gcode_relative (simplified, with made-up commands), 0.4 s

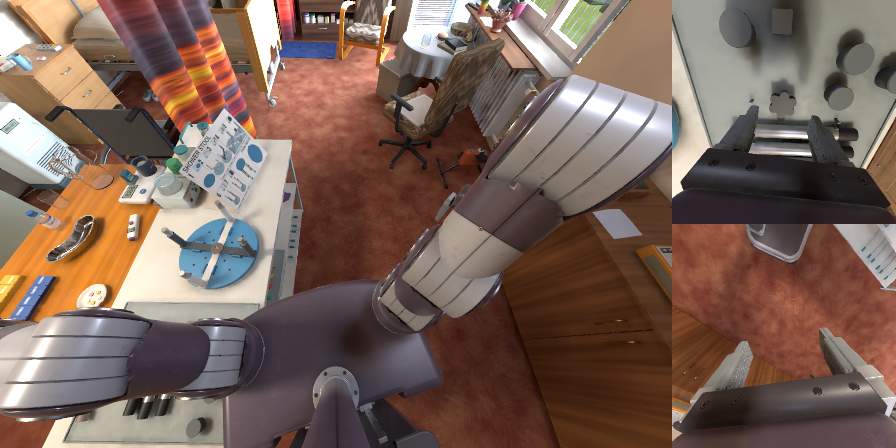R 203 -417 396, -1 0 -100, 85 53 -1, 94. L 128 441 104, 0 0 -100, -91 41 0, 69. Base. Camera 5 -16 926, 48 -14 -87, -27 -96 0

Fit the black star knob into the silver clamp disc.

T1 G91 G1 X-0.2 Y-0.9 Z-0.3
T2 G91 G1 X0.2 Y0.2 Z-3.3 A0.0 B0.1 C-0.2 S68.9
